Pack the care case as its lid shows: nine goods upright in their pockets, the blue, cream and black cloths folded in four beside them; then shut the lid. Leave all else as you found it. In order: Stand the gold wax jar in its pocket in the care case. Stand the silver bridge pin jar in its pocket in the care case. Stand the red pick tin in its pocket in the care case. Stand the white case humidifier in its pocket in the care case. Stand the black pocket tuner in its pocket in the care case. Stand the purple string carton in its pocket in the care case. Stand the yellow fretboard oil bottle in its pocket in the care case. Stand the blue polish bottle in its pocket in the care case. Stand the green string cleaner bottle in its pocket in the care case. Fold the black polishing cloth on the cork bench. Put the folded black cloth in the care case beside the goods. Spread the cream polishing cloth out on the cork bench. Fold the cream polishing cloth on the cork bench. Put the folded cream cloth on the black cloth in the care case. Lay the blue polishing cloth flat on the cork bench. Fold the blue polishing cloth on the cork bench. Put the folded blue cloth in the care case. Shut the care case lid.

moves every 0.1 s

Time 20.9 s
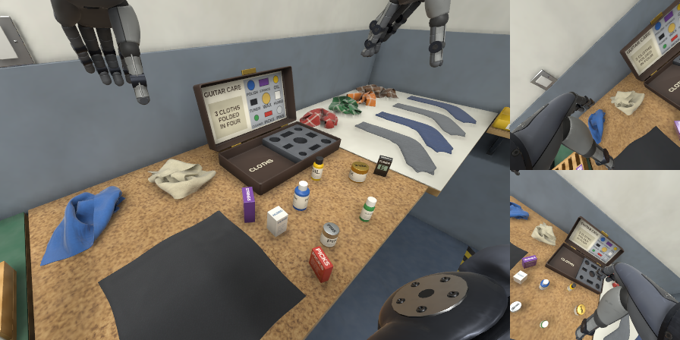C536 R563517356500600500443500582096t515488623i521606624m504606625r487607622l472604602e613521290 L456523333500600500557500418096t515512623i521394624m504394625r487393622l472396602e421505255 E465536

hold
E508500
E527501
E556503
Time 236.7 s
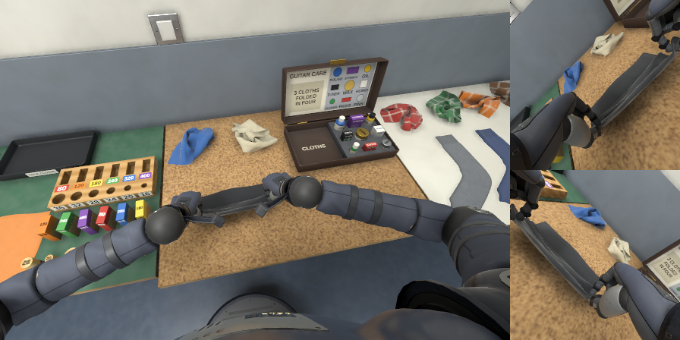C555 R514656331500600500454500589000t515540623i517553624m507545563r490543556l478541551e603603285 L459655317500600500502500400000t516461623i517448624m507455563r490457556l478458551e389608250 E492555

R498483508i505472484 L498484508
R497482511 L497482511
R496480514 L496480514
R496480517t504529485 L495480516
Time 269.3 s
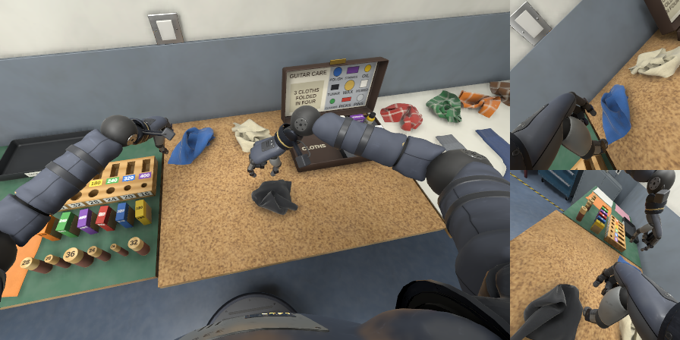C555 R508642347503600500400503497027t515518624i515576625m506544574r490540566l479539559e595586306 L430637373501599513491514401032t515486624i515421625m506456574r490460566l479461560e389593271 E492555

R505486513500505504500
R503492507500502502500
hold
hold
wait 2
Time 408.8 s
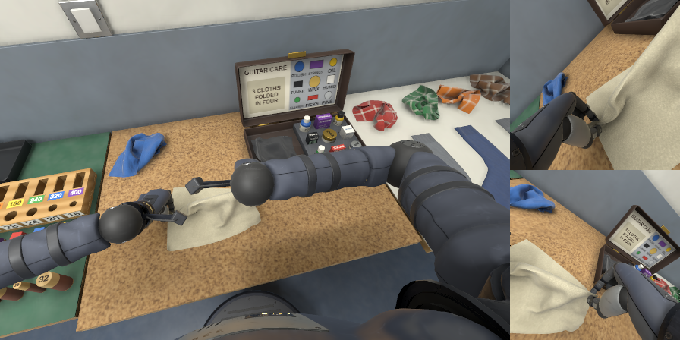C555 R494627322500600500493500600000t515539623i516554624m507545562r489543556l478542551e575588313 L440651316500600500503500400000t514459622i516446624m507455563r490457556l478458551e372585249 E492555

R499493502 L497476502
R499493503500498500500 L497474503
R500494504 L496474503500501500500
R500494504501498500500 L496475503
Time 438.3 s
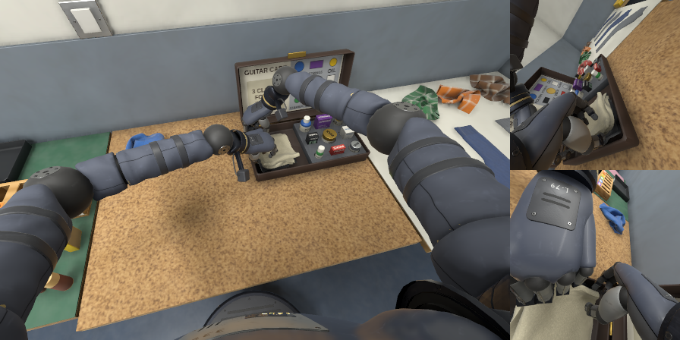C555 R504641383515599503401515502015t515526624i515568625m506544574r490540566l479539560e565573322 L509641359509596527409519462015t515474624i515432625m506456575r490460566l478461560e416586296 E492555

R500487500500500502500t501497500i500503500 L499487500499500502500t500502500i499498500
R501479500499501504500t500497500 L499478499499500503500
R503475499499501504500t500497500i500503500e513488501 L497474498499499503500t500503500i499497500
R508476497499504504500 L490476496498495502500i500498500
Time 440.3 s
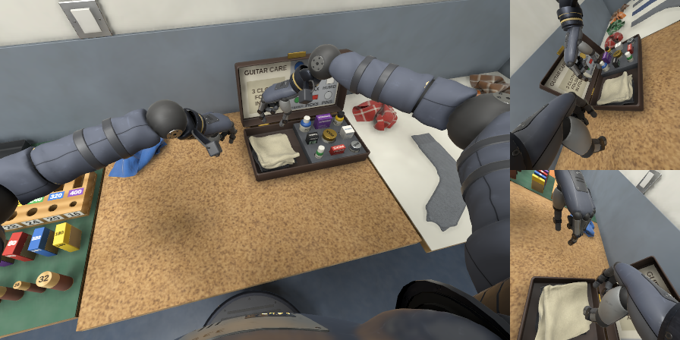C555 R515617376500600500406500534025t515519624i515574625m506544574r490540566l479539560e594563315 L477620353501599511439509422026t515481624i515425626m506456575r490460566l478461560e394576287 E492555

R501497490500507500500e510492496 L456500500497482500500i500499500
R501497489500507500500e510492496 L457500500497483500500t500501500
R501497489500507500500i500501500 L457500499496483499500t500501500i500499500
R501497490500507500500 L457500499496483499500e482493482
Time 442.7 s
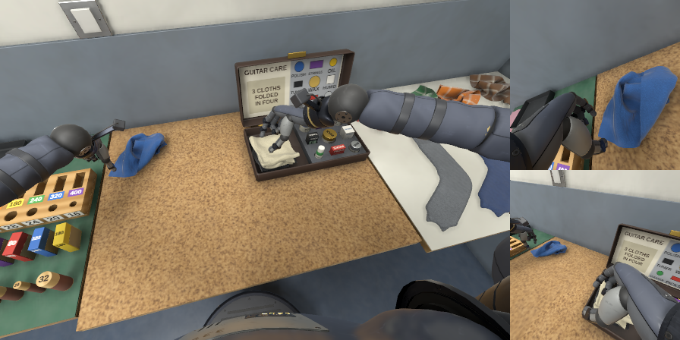C555 R509610349451585480462500592026t515519624i515575625m506544574r490540566l479539560e614563300 L384643357501600499563499422030t515484624i515422626m506456575r490460566l478461560e374577262 E492555

hold
hold
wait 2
L500503500
L500507500t500499500i500502500
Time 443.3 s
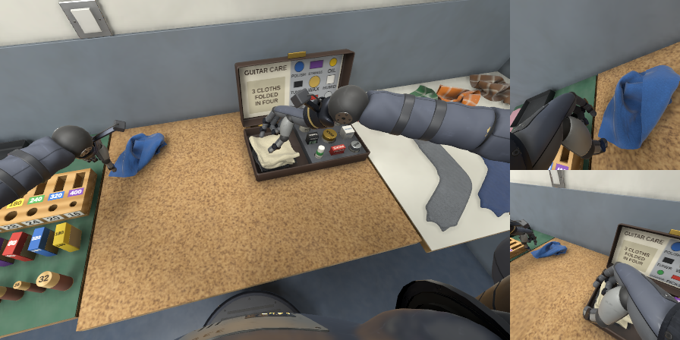C555 R509610349451585480462500593026t515519624i515575625m506544574r490540566l479539560e614563300 L384644357500600500563500423030t515484624i515422626m506456575r490460566l478461560e375577263 E492555

L500512500i500501500
L500515500i500501500
L500517500
L500516501i500501500
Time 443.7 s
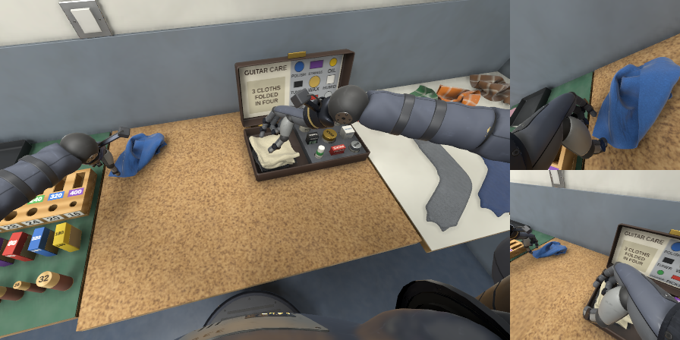C555 R509610349451585480462500593026t515519624i515575625m506544574r490540566l479539560e614563300 L384650357500600500563500422029t515484624i515423626m506456574r490460566l478461560e376580263 E492555

L500513500t500499500
L501509500
L500504500
hold
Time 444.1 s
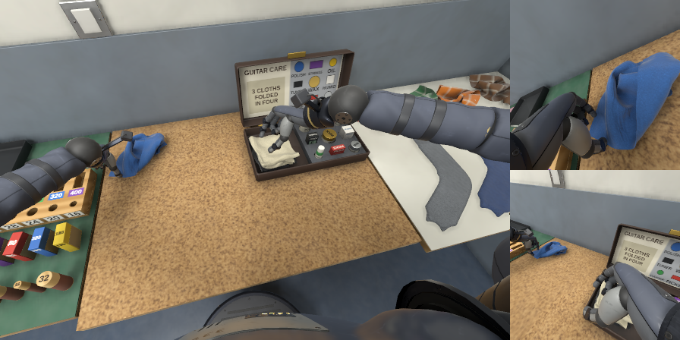C555 R509610349451585480462500593026t515519624i515575625m506544574r490540566l479539560e614563300 L384653358500600500563500423028t515483624i515424625m506457574r490460566l478461560e377582264 E492555

hold
Lt500497500i500502500
Lt501492499i501509499m500500499r500500499l501500499
Lt501483497i502518496m500500497r500500497l501500497
Lt502478495i503523494
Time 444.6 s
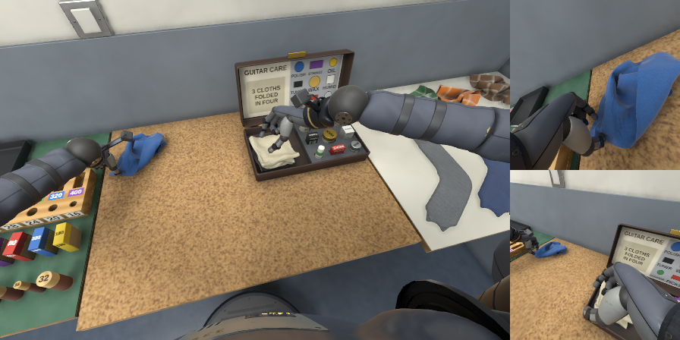C555 R509610349451585480462500593026t515519624i515575625m506544574r490540566l479539560e614563300 L384653358500600500563500423010t516472622i516437623m506457572r490460564l479461558e377582264 E492555

Lt501484496i502516496m500500497r500500497l501500497
Lt500494499i500505499m500500497r500500497l501500497
Lt499502502i499497502m500500497
Lt499504502i499495502m500500497r500500497l500500498
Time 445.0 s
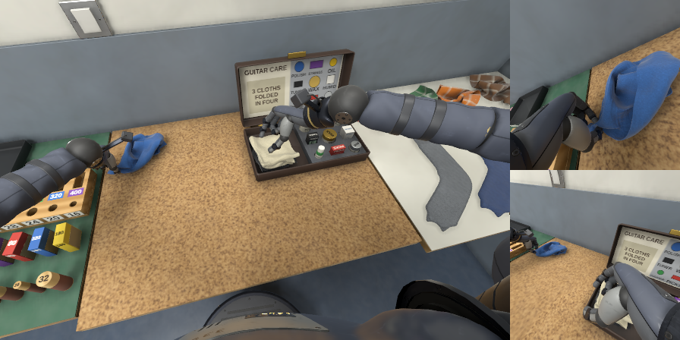C555 R509610349451585480462500593026t515519624i515575625m506544574r490540566l479539560e614563300 L384654357500600500563500422000t516463621i517445622m506456569r490460561l479461555e377582264 E492555

Lt499503502i499496503m500500497r500499497l500500498
Lt500503501i499497502m500500497l500499498
Lt500501501i499499501m500499498l500499499
Lt500496500i500503500r500498499l500499499
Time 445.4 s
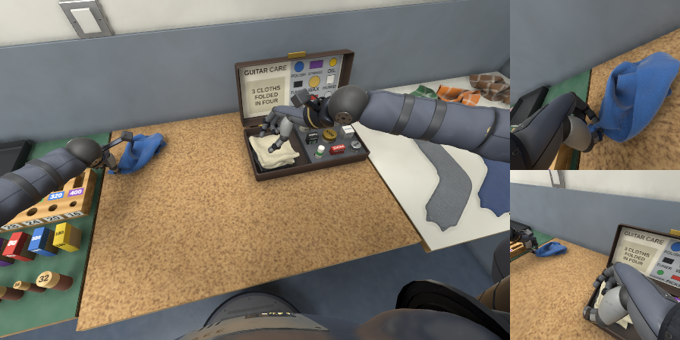C555 R509610349451585480462500593026t515519624i515575625m506544574r490540566l479539560e614563300 L384653358500600500563500422002t516466623i516443623m506456566r490459558l479460553e377582264 E492555

Lt500494499i500504499
Lt501487496i502511496
Lt502483494i503516494m500500499r500499499
Lt502480492i503519492m500500498l500499499
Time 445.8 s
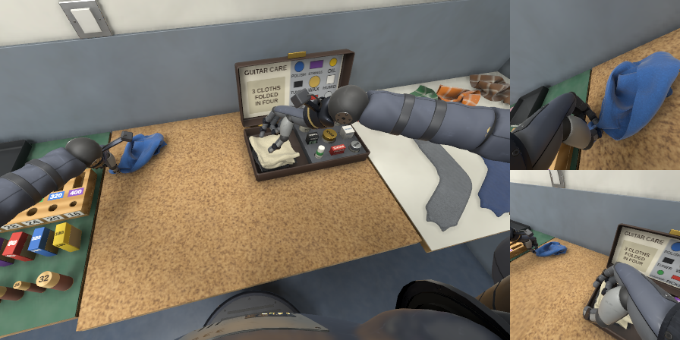C555 R509610349451585480462500593026t515519624i515575625m506544574r490540566l479539560e614563300 L384653357500600500563500423000t516461622i517447623m506456565r490458557l478459552e377582264 E492555

Lt502477490i504521490r499499499
Lt502474488i503524487
Lt502473487i503525486r500500499
Li505526486m500499499r500500499
Lt503472487l500500499
Lt503472486
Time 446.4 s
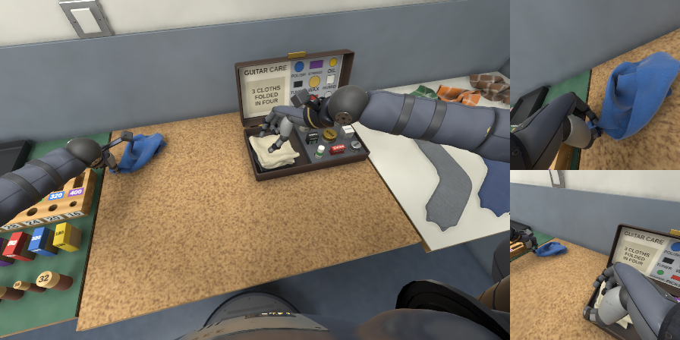C555 R509610349451585480462500593026t515519624i515575625m506544574r490540566l479539560e614563300 L384653358500600500563500422000t516461623i517447624m507455563r490457556l478458551e377582264 E492555

Li505527485
hold
Lt503471486
Li505527485
hold
Li505528485
hold
L500501500t503470485
L501496501
L503489501i506528484
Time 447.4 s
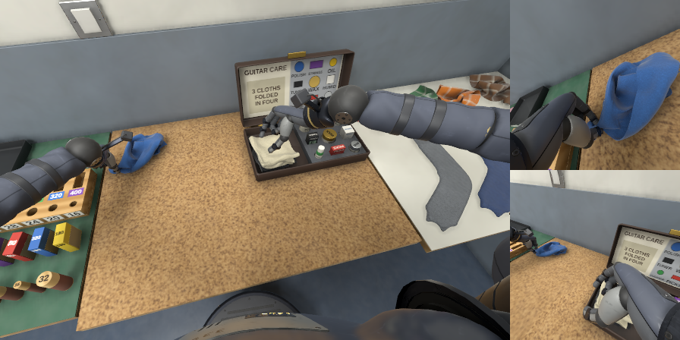C555 R509610349451585480462500593026t515519624i515575625m506544574r490540566l479539560e614563300 L384653357500600500563500422000t516461623i517448624m507455562r490457556l478458551e377582264 E492555

L506479503
L507473503
L509471503
L509470503e497488503
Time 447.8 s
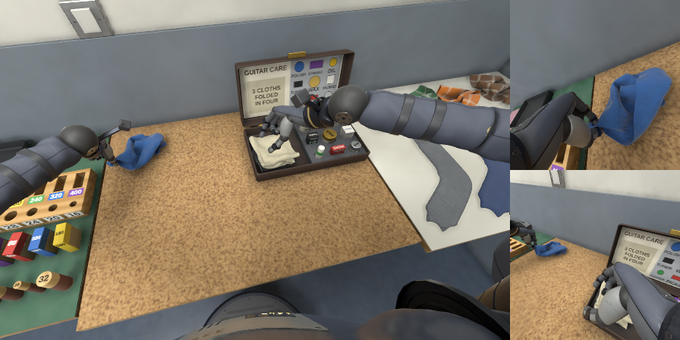C555 R509610349451585480462500593026t515519624i515575625m506544574r490540566l479539560e614563300 L387644358500600500563500423000t516462623i517448624m507455562r490457556l478458551e376579264 E492555

L510471502501502500500e496487502
L511472501502503501500
L512473500502505502500
L513473501503506502500
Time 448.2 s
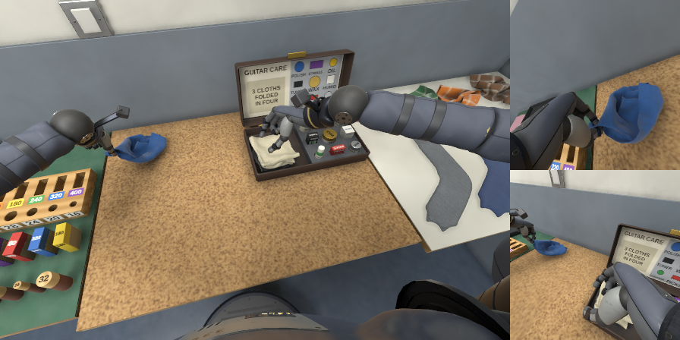C555 R509610349451585480462500593026t515519624i515575625m506544574r490540566l479539560e614563300 L392631359499600502560503420000t516462623i517448624m507455562r490457556l478458551e374574264 E492555

L514473501503506501500
L514473500503505501500
L514473500502505502500
L514472500503506502500
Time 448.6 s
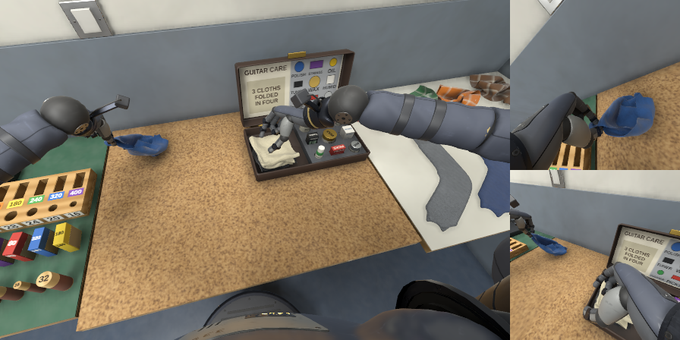C555 R509610349451585480462500593026t515519624i515575625m506544574r490540566l479539560e614563300 L398619360496600507553508416000t516461623i517448624m507455562r490457556l478458551e373571264 E492555

L514473500503506502500
L513473500503506502500
L514473500503506501500e498489502
L514473500502506501500
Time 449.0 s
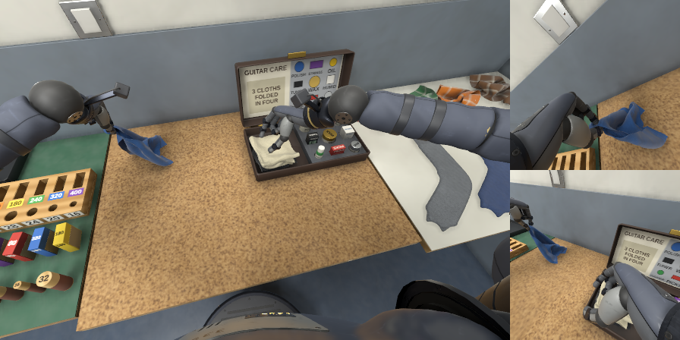C555 R509610349451585480462500593026t515519624i515575625m506544574r490540566l479539560e614563300 L403607360495599512545513412000t516461623i517448624m507455562r490457556l478458551e372568264 E492555

L514473500502506501500
L514473500503506502500
L515474498503506502500
L517476496503506501500
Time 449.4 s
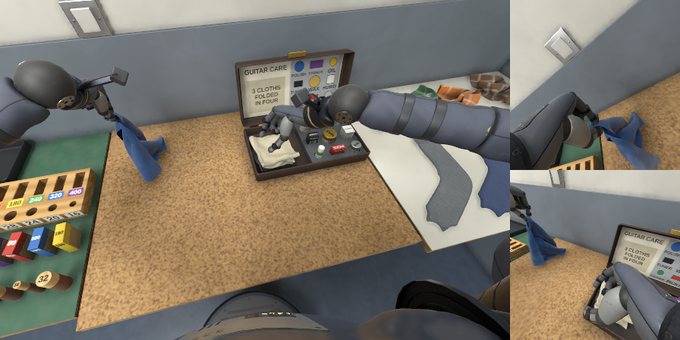C555 R509609349451585480462500593026t515519624i515575625m506544574r490540566l479539560e614563300 L409596360493598516537517409000t516461623i517448624m507455562r490457556l478458551e372564266 E492555

L518476495503506500500
L518477494503506501500
L519477493503506501500
L519477493504507500500
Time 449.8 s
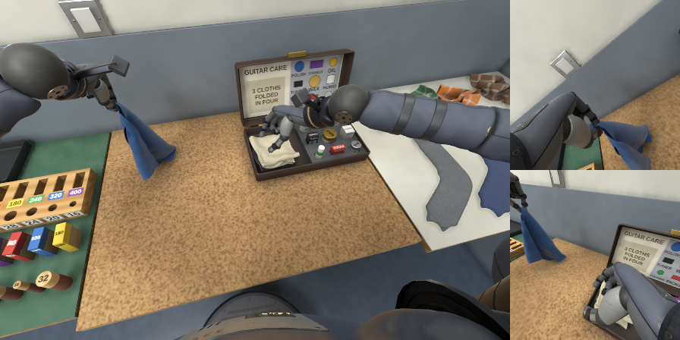C555 R509609349451585480462500593026t515519624i515575625m506544574r490540566l479539560e614563300 L417586358494598521528522407000t516461623i517448624m507455562r490457556l478458551e372562267 E492555

L519477493504507500500
L518477493503506501500
L518477493503506501500e502490505
L519477494503506501500e500490504
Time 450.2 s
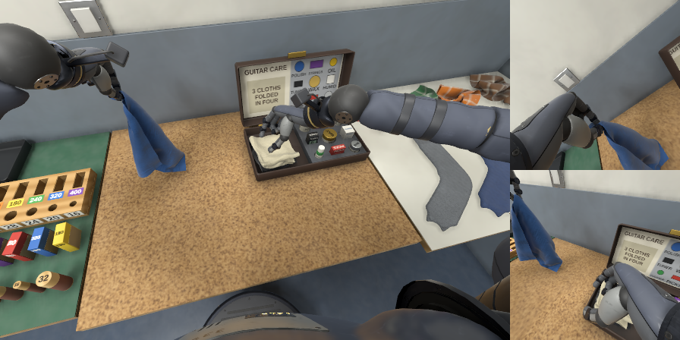C555 R509609349451585480462500593026t515519624i515575625m506544574r490540566l479539560e614563300 L425576355495596527519527406000t516461623i517448624m507455562r490457556l478458551e373559268 E492555

Re501497500 L519478493503507501500
L520479492503507500500
L522482491502507500500
L524486490502507500500
